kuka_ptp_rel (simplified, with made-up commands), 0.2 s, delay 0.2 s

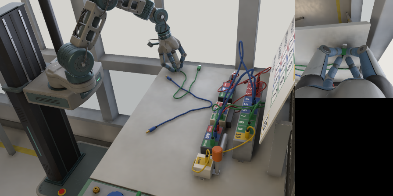R joints 22 -83 33 97 18 42 7, 505 282 883, 26 -2 -97, 74 65 19, 22, tips 0 -21 158, 21 0 158, 0 20 157, -20 0 157. Torso joints 579. Base. Camera 938 -900 1634, -37 72 -59, 92 38 -12

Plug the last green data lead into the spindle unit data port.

PTP_REL {A1 2.65, A2 -3.57, A3 -2.61, A4 3.68, A5 -0.85, A6 -1.93, A7 -2.00}
GRIP(6.8)
SET_index({index_x -0.9, index_y 0.0, index_z -1.0})
SET_torso({t1 -2.8})
